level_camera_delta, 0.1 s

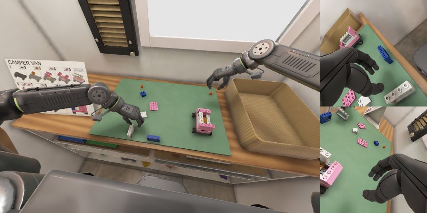R 271 354 405, 0 100 0, -95 0 31, 28, tips 13 19 104, 20 59 105, 5 59 105, -8 34 56, -18 33 50. L -119 441 248, 1 100 0, -99 1 14, 27, tips 12 -20 104, 20 -60 106, 5 -59 106, -8 -34 56, -18 -33 50. Base. Head 8 51. Camera 538, 0 78 62, 100 0 0

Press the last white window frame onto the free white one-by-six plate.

R500500500500500500501t500501500i500500500m500500500r499500500l500500500 L469512497500499501501t500499500i500500500m500500500r500500500l500500500 B500500500 E499500
